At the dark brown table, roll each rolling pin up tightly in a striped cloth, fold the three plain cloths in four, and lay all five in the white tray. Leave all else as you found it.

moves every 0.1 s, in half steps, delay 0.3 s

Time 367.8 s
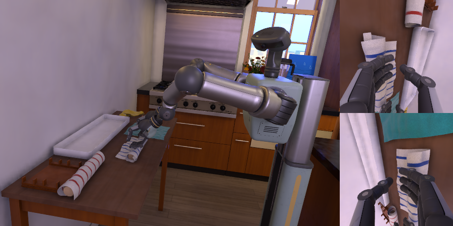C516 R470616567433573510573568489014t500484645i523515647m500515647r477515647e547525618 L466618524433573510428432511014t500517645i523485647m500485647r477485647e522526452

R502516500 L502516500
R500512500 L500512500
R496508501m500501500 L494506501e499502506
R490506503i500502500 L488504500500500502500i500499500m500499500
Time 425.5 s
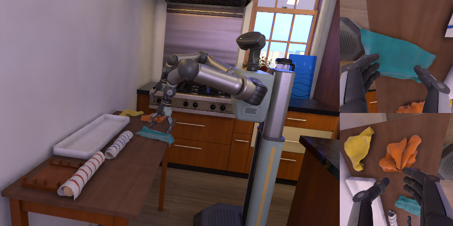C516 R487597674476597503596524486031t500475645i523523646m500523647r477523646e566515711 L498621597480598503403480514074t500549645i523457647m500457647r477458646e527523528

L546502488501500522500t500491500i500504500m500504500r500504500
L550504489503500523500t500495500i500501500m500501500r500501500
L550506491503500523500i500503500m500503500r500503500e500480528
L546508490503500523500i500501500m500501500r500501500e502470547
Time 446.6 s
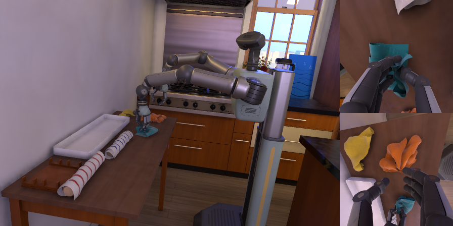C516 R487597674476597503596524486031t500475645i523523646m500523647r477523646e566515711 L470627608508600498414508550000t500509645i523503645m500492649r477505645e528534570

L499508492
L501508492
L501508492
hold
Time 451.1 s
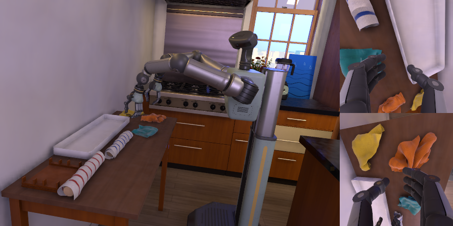C516 R471598676477597503596523486031t500475645i523523646m500523647r477523646e550515713 L444608614473596504417475550048t500534645i523468647m500468647r477468647e513520556

hold
hold
hold
hold
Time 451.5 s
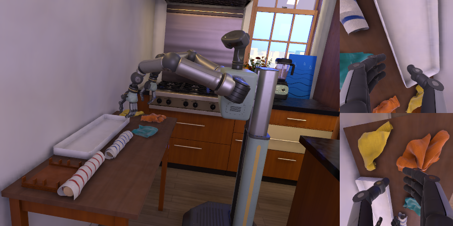C516 R469597676476597503596524487031t500475645i523523646m500523647r477523646e547515714 L442606614473596504417474549048t500534645i523468647m500468647r477468647e509519555

hold
hold
hold
hold
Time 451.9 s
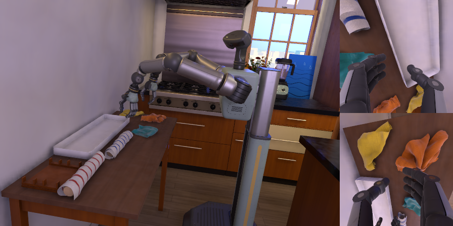C516 R468598676476597503596524487031t500475645i523523646m500523647r477523646e546515713 L441607614473596504417475549048t500534645i523468647m500468647r477468647e509519556

hold
L514512500499498492500
L526522501498496484500
L532526502499496480500
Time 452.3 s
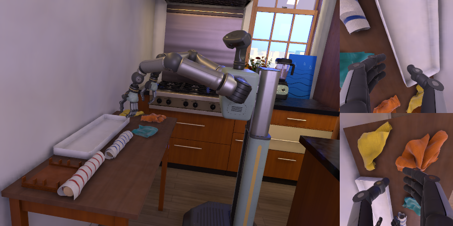C516 R468597676476597503596524487031t500475645i523523646m500523647r477523646e546515713 L442607614473596504417474549048t500534645i523468647m500468647r477468647e509519556

L530524500499496480500
L528524500498496482500
L528524500498496484500
L527522498498496484500
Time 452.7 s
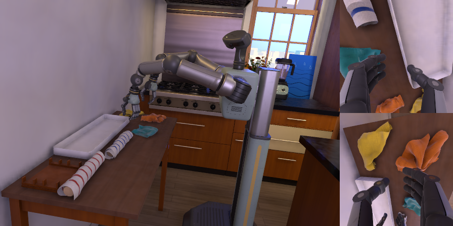C516 R468597676476597503596524487031t500475645i523523646m500523647r477523646e546515713 L448612615486599502413487547048t500534645i523468647m500468647r477468647e509523560

L525522495498496484500
L523522495498496484500
L523522493496496483500
L523520493496496481500
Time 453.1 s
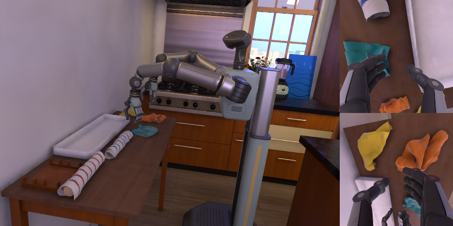C516 R468597676476597503596524487031t500475645i523523646m500523647r477523646e546515713 L453618615499600500410499544048t500534645i523468647m500468647r477468647e509527565

L521518493498496482500
L521520493498496484500e509526540
L519520492498496488500e510518532
L517518492497496492500
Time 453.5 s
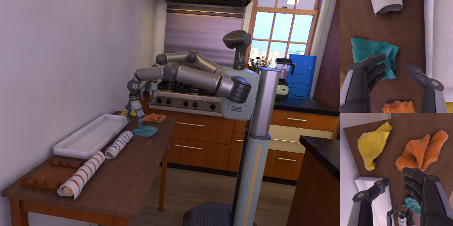C516 R468597676476597503596524487031t500475645i523523646m500523647r477523646e546515713 L457622614512599498410512542048t500534645i523468647m500468647r477468647e510533573

L515516494499498494500
L513518494
L511518493e499508496
L507518493e501506496
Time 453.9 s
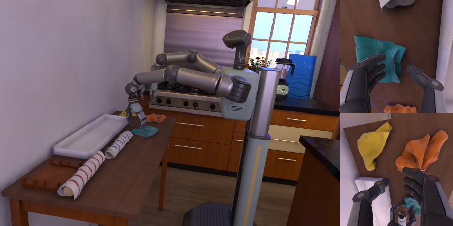C516 R468597676476597503596524487031t500475645i523523646m500523647r477523646e546515713 L460627613520598497410519539048t500534645i523468647m500468647r477468647e511536577

L507516495
L506510497
hold
Lt500501500
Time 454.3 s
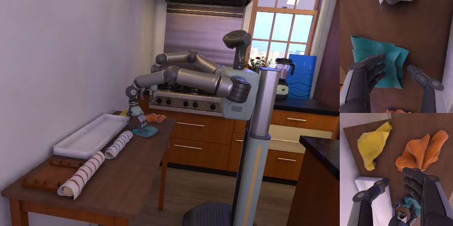C516 R468597676476597503596524487031t500475645i523523646m500523647r477523646e546515713 L461630613520598497410519539048t500533645i523468647m500468647r477468647e511537575

hold
Lt500499500i500502500m500502500r500502500
L509502495t500495501i500506500m500505500r500506500
L509500495t500492501i500509500m500509500r500509500
L509500495t500489501i500511500m500511500r500511500
L511500493t500499500i500501500m500501500r500501500
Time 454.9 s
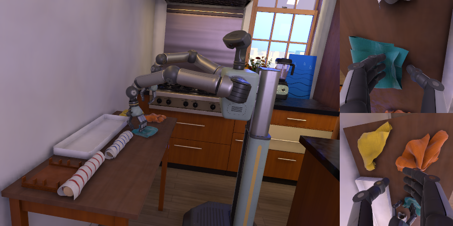C516 R468597676476597503596524487031t500475645i523523646m500523647r477523646e546515713 L461630613519598498410519539046t500532644i523469647m500468647r477469647e510536575

L511500493t500495498i500503499m500503499r500503499
L511500493t500491497i500506499m500505499r500506499
L511502493t500487496i500508498m500508498r500508498
L509500493m500506499
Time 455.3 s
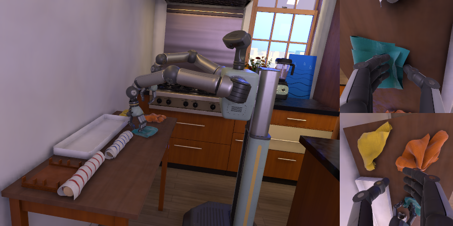C516 R468597676476597503596524487031t500475645i523523646m500523647r477523646e546515713 L462630612520598497410519539031t500525645i523477647m500476647r477477647e510536574

L511498493i500504499m500504499r500504499
L511498495t500496500i500503500m500503500r500503500
L509500495t500497500i500503500
L509500495i500503500m500503500r500503500
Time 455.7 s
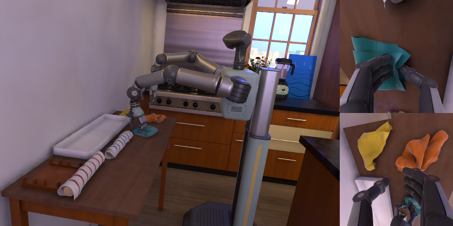C516 R468597676476597503596524487031t500475645i523523646m500523647r477523646e546515713 L463631612520598497410520539014t500515642i523484645m500483645r477484645e509535571

Lm500502500r500502500
Lt500501501i500500501m500501500r500501500
L504500497t500503502m500499501r500499501
hold
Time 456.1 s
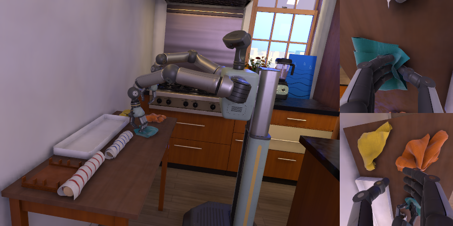C516 R468597676476597503596524487031t500475645i523523646m500523647r477523646e546515713 L465631611520598497410520539008t500512642i523487645m500486645r477487645e509535570

Lt500503502
hold
Lt500502501
hold
Lt500499500i500501500m500501500r500501500
L504496497t500496498i500503499m500503499r500503499
Lt500492497i500504499m500505499r500505499
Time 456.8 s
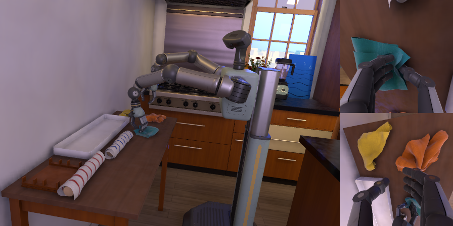C516 R468597676476597503596524487031t500475645i523523646m500523647r477523646e546515713 L465631611520598497410520539012t500515644i523487646m500485646r477486646e509535570

Lt500492497i500504499
Li500503499
Lt500496499i500503500m500503500r500502500
Lt500497499r500502499
Lm500503499
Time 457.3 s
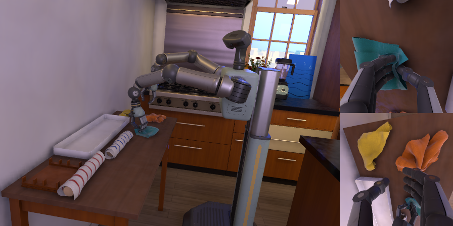C516 R468597676476597503596524487031t500475645i523523646m500523647r477523646e546515713 L465631611520598497410520539001t500508642i523491645m500489645r477491645e509534569

Lt500497500i500502500m500504499r500502500
Lt500497499i500502499
Li500502499r500502500
Lt500496499i500502499
hold
Lr500501500
L506492497500500502500i500502499m500505498r500501500
L511478495501502506500t500496498m500506498
L513468492503502508500i500503500r500501500
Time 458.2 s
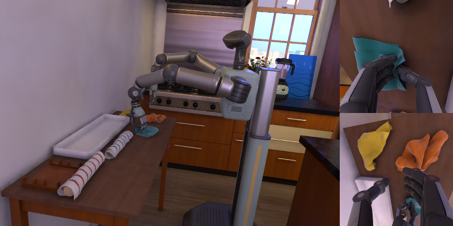C516 R468597676476597503596524487031t500475645i523523646m500523647r477523646e546515713 L465631611520598497410520539000t500507642i523493645m500489646r477494644e509534569

L513468492503502508500
L515472492501502508500
L517474490501504506500t500495498r500501500
L518476488501504504500
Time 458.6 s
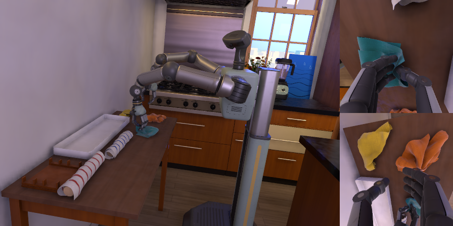C516 R468597676476597503596524487031t500475645i523523646m500523647r477523646e546515713 L467627610516599498410515540000t500507642i523494645m500489646r477495645e508528562

L520478487501504504500
L524480487501504504500m500507498
L522482487501506504500i500502499
L524486487501506504500
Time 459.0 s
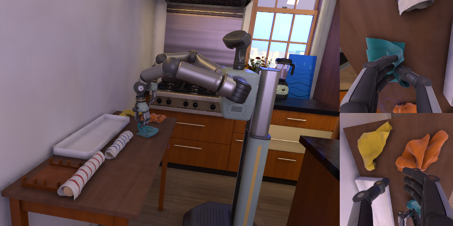C516 R468597676476597503596524487031t500475645i523523646m500523647r477523646e546515713 L470622609511599498410511543000t500507642i523495645m500489646r477496645e508523554

L524488487501504504500
L524490485501504504500r500501500
L524492485501504504500
L518494488
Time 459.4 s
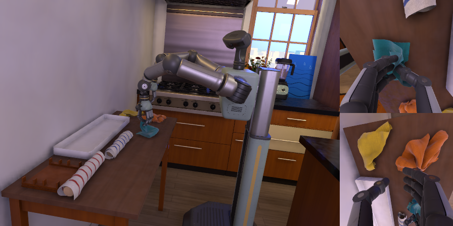C516 R468597676476597503596524487031t500475645i523523646m500523647r477523646e546515713 L474618606508600499412507546000t500507642i523495645m500489647r477496644e508520547

L509496493500502502500
L504498499
hold
hold
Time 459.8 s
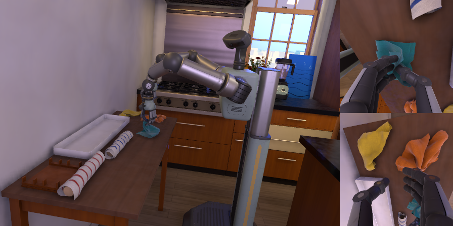C516 R468597676476597503596524487031t500475645i523523646m500523647r477523646e546515713 L478617604505600500413505548000t500507643i523495645m500489647r477497644e509518542

hold
L496508501499504494500
L489516505500506488500
L485518506500506488500
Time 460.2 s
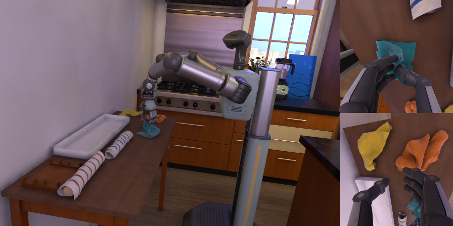C516 R468597676476597503596524487031t500475645i523523646m500523647r477523646e546515713 L478617604505600499413505549000t500507643i523495645m500489647r477497644e509518542

L487518506499506490500
L489516505499506492500
L492516503499506492500
L494518501501506494500
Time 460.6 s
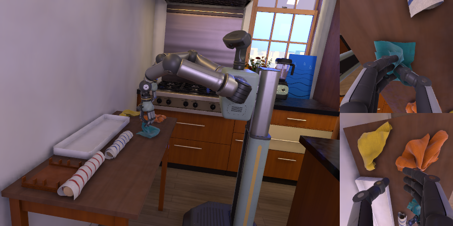C516 R468597676476597503596524487031t500475645i523523646m500523647r477523646e546515713 L476620605513599498415512552000t500507643i523495645m500489647r477497644e508522549

L494516503501506494500
L494516503
L494516501500502498500
L496518499500502498500
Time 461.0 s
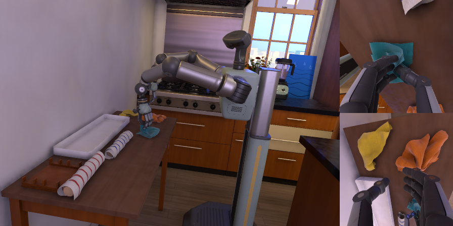C516 R468597676476597503596524487031t500475645i523523646m500523647r477523646e546515713 L474624606518598498419516556000t500507642i523495645m500489647r477497644e507526556

L498516500
hold
hold
L502498498
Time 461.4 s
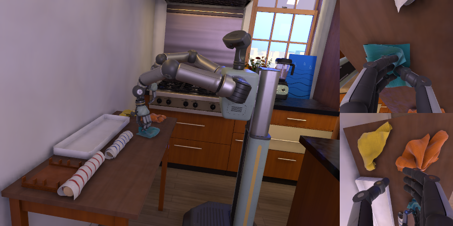C516 R468597676476597503596524487031t500475645i523523646m500523647r477523646e546515713 L472628607521598497420519557000t500507642i523495645m500489647r477497644e507529559

hold
hold
L500500500500500502500t500502500i500495501m500501499r500493501
L498500502501500504500t500515502i500484502m500490500r500482502
L497498504501500504500t500524502i500478501m500482500r500478502
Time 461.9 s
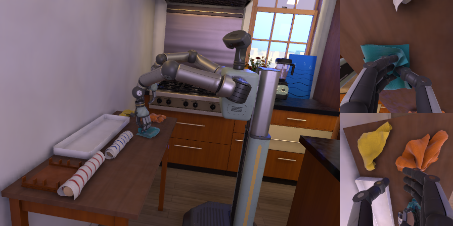C516 R468597676476597503596524487031t500475645i523523646m500523647r477523646e546515713 L472629607520598497420518557000t500507642i523495645m500489647r477497644e507529559

L498496502501500504500t500522502i500481500m500482500r500480501
L498496502501500506500i500487500r500487500
L498496502501500508500
L498496502501500510500
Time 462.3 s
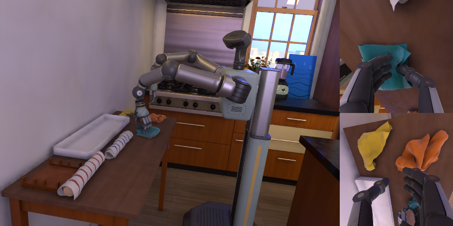C516 R468597676476597503596524487031t500475645i523523646m500523647r477523646e546515713 L471629608518598498420516558031t500524645i523477646m500475647r477477647e507529559

L498494502503500510500
L498494502503500510500
L498494502501500510500
L496494501501500508500
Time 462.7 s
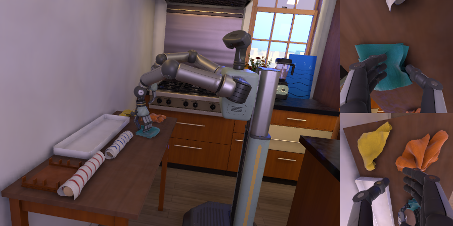C516 R468597676476597503596524487031t500475645i523523646m500523647r477523646e546515713 L470629609511599498419510558043t500531645i523471647m500470646r477471646e507527556

L494494503503500508500
L493494505503500508500
L493492505501500510500
L495488505501500510500
